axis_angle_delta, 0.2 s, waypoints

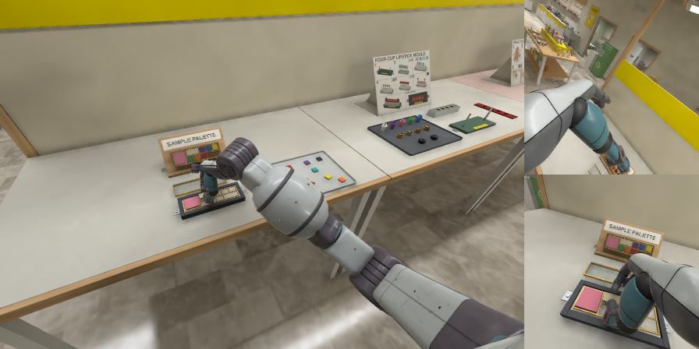R 775 -67 26, 1 33 -94, 100 -5 0, 6, tips 24 37 134, 27 72 136, 9 55 79. L 621 100 580, 76 -48 -44, -53 -85 0, 119, tips 21 14 152, 30 -130 154, 6 -130 154. Head -23 40. Camera 210 -33 564, 70 -30 -65, -39 -92 0

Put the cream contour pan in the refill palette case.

right position: 0.0 0.0 -0.3; gripper: 0.0; thumb: 0.1 0.7 -0.3; index: 0.1 -0.7 -0.3; middle: 0.0 0.0 0.0
left position: 0.0 0.0 0.0; thumb: 0.0 0.0 0.0; index: 0.0 0.0 0.0; middle: 0.0 0.0 0.0
